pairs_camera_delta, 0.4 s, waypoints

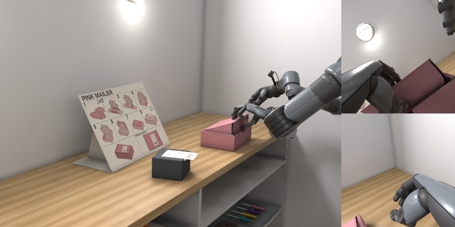R 388 -44 2088, -69 71 14, -4 -23 97, 18, tips 17 29 124, 25 64 125, 6 64 124, -14 64 121. L 301 35 1919, -65 60 47, 60 78 -17, 37, tips 17 -20 123, 26 -74 124, 6 -74 124, -13 -40 67. Base. Camera 1406, 2 -98 -22

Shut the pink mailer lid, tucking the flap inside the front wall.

R: position x=+0 y=+0 z=+0 grip=-1 thumb thumb_x=+0 thumb_y=+0 thumb_z=+0 index index_x=+0 index_y=+0 index_z=+0 ring ring_x=+0 ring_y=+0 ring_z=+0 | L: position x=+2 y=+10 z=+1 rotation rx=+1.1 ry=-0.5 rz=+2.2 grip=-16 thumb thumb_x=+1 thumb_y=-7 thumb_z=-1 index index_x=+0 index_y=+2 index_z=+0 middle middle_x=+0 middle_y=+3 middle_z=-1 ring ring_x=+0 ring_y=+0 ring_z=-3 | base forward=+0 left=+0 turn_left=+0.0
